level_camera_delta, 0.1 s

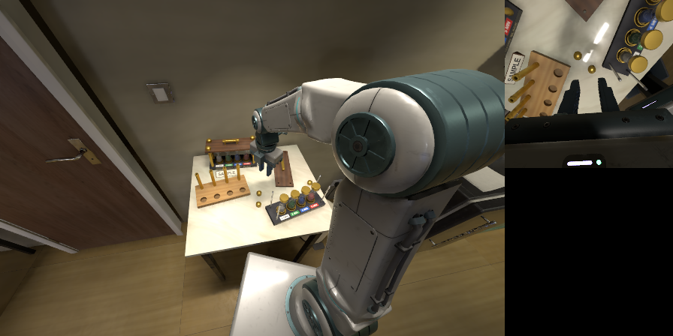R 49 485 426, 3 100 2, 73 -1 -69, 27. Base. Head 13 48. Camera 693, 0 74 67, 100 0 0

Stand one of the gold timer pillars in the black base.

R459512536499500502500 B500500500
